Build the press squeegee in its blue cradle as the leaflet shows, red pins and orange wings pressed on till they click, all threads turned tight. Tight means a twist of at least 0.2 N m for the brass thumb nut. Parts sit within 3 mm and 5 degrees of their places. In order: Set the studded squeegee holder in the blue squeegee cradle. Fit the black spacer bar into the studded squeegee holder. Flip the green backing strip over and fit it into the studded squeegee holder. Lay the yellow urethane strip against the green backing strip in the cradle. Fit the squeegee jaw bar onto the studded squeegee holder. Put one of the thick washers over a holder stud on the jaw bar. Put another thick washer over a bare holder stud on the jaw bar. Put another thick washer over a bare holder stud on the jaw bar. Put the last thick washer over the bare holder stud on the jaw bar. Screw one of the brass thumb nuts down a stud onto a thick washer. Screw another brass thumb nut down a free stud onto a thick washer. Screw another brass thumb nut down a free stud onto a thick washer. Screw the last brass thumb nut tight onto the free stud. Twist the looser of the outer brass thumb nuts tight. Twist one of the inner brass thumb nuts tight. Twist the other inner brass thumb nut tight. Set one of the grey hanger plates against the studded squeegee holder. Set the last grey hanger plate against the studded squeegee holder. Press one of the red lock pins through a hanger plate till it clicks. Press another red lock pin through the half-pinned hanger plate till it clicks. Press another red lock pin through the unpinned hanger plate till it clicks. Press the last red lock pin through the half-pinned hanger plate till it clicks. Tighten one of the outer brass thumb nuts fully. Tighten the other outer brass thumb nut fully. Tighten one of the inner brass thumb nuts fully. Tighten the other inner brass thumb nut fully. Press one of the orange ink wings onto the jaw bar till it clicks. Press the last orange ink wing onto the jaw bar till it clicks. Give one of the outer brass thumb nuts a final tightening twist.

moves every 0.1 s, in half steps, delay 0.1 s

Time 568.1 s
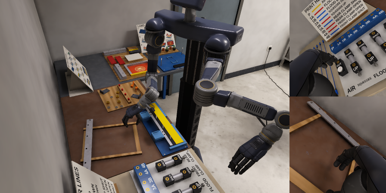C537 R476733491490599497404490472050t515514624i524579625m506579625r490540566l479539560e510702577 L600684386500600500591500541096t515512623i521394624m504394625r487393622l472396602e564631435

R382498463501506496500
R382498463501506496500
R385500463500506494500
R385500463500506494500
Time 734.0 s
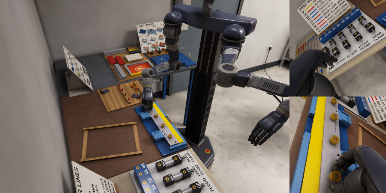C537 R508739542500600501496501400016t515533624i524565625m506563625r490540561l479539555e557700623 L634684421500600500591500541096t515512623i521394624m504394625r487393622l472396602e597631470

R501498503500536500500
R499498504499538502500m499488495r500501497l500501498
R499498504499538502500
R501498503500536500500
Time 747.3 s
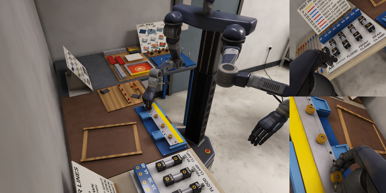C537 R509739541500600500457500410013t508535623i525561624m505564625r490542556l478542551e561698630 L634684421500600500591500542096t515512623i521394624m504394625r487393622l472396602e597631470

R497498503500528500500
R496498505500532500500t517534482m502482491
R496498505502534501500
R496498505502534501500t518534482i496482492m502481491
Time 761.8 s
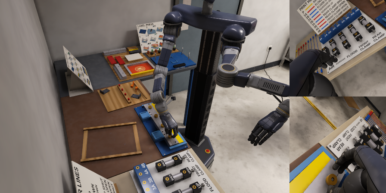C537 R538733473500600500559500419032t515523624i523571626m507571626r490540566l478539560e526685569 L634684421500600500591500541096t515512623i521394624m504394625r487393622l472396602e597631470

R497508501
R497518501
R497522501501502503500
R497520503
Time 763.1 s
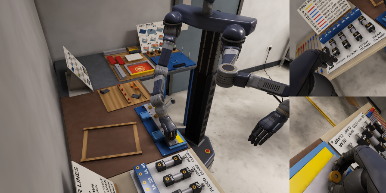C537 R537739472499600500558501419021t515529624i524566626m507564626r490540566l478539560e527685568 L634684421500600500591500541096t515512623i521394624m504394625r487393622l472396602e597631470

Rt501511497i499491498m499494497r500500499l501500499
Rt502520492i498486496m499489495r500500497l501500497
R501498504500502500500t502522491i498485496m499487495
R501498504498516499500i498485495r500500497l501500497
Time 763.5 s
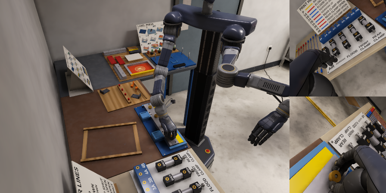C537 R537739472499600500558501419017t516532624i524565626m506562625r490540565l479539559e527685568 L634684421500600500591500541096t515512623i521394624m504394625r487393622l472396602e597631470

R501496504498530499500t502522492r500500497l501500497
R501496504500534500500i498486496r500500497
R499496504500536500500t503523491i498485495m500489495r500500497l500500498
R499496504500536500500t503522492i498486496r500500497l500500498
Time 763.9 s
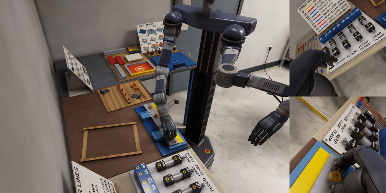C537 R537739472500600500540500408016t514532624i524564626m506561625r490540561l480539555e529688572 L634684421500600500591500541096t515512623i521394624m504394625r487393622l472396602e597631470

R499498502499536502500t504525490i497484495m500488495l500500498
R501498503499536502500t503522492i497486496m500489496r500501498l500501498
R501496504500538500500m500490496
R501498503500538500500t504522492r499501498l500501499
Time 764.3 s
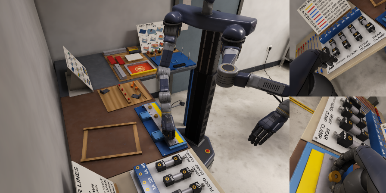C537 R537739472499600500516500401015t514532624i525564626m506561625r491540558l479539553e532691576 L634684421500600500591500541096t515512623i521394624m504394625r487393622l472396602e597631470

R501498503500536500500
R501498504500536500500
R501498503500536500500t505524491i496486495m499489495r500502499l500501499
R501498503500536500500
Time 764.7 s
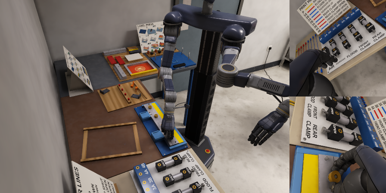C537 R537739472499600500485500401015t514532624i525563626m507561625r490541557l479540552e535692577 L634684421500600500591500541096t515512623i521394624m504394625r487393622l472396602e597631470

R501498503500534500500
R501498503500522500500t506527490i497484495m499489495l500501500
Rt506527489i498484494
Rt506528488m499488494
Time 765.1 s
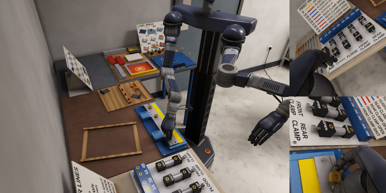C537 R537739472499600500465500406015t514531624i523564626m506560625r490543556l478542551e538692576 L634684421500600500591500541096t515512623i521394624m504394625r487393622l472396602e597631470

Ri498483494
R499496502500502500500t506529488
R499496502500514500500t505523491i497486495m500491496
R499498502500526500500
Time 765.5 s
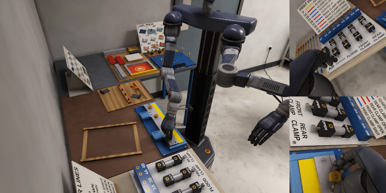C537 R537739472499600500465500406015t515532624i525563626m506560625r490543556l478542551e538692576 L634684421500600500591500541096t515512623i521394624m504394625r487393622l472396602e597631470

R501498503498530499500
R501498503499532502500t505527490i497485495m500490496
R501498503499530502500t505525490m500491496
R499498502500526500500t505528488i497484494m500489495
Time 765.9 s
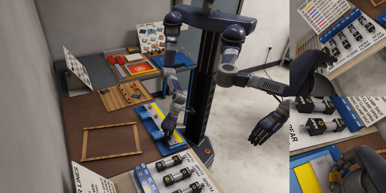C537 R537739472499600500446500416015t515531624i525563626m506560625r490543556l478542551e540691574 L634684421500600500591500541096t515512623i521394624m504394625r487393622l472396602e597631470

R499498502500516500500t506531486i496482493m500488494
R499496502500506500500t506533486i496481493m499487494
Rm499487494
hold
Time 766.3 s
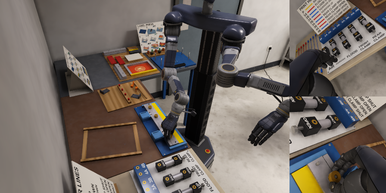C537 R537739473499600500435500424015t515531624i524563626m506560625r490543556l478542551e542690572 L634684421500600500591500541096t515512623i521394624m504394625r487393622l472396602e597631470

R499498502500502500500
R499498502500514500500
R499498502500526500500
R499498502500530500500
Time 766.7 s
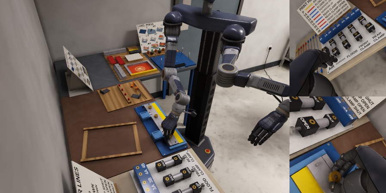C537 R537739473499600500430500429015t515531624i524563626m506559625r490543556l478542551e542690571 L634684421500600500591500541096t515512623i521394624m504394625r487393622l472396602e597631470

R499498502500532500500
R499498502500530500500
R499498502499526502500
R499498502499516502500
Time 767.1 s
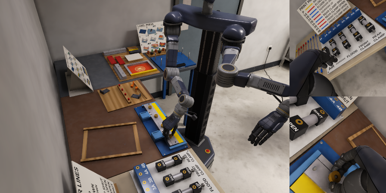C537 R537739473499600500416500446015t515531624i524563626m506559625r490543556l478542551e545687566 L634684421500600500591500541096t515512623i521394624m504394625r487393622l472396602e597631470

R499498502500506500500
hold
hold
R499498502500514500500
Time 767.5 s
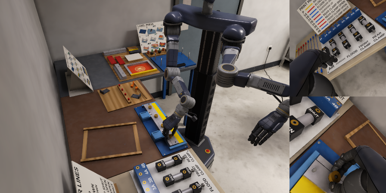C537 R537739473499600500413499451015t515531624i524563626m506559625r490543556l478542551e546685564 L634684421500600500591500541096t515512623i521394624m504394625r487393622l472396602e597631470

R499498502500526500500
R499498502500530500500
R499498502500532500500
R499498502500532500500
